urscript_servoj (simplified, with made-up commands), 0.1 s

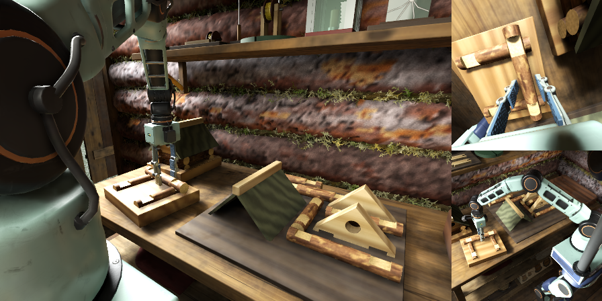R joints -31 59 14 69 -14 53 -33, 514 389 68, -1 1 -100, 98 -17 -1, 45. Torso joints 404. Base. Camera 3 -214 391, 78 55 -29, 57 -82 -1
servoj([-0.5331, 1.0378, 0.2475, 1.2126, -0.2516, 0.9213, -0.5809])
rq_move(171)
set_torso([0.404])
set_base([0.000, 0.000, 0.0000])

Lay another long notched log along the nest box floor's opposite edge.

servoj([-0.5263, 1.0100, 0.2510, 1.2305, -0.2487, 0.9309, -0.5837])
set_base([0.000, 0.000, 0.0004])
